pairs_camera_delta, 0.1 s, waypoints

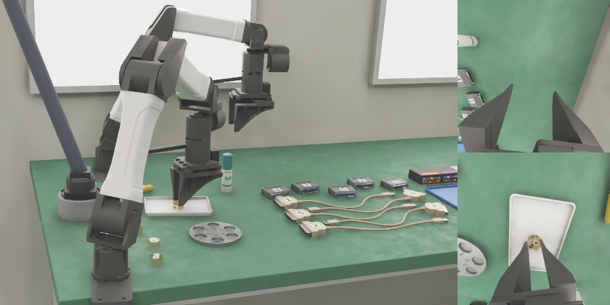R -115 107 1530, -5 96 28, -47 -27 84, 24. L 14 -77 1807, -4 95 30, -17 -30 94, 75. Camera 583, 5 -95 -29

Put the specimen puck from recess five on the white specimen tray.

R: position x=+0 y=+1 z=+0 rotation rx=-0.1 ry=+0.0 rz=+0.0 grip=+26 | L: position x=+0 y=+0 z=+0
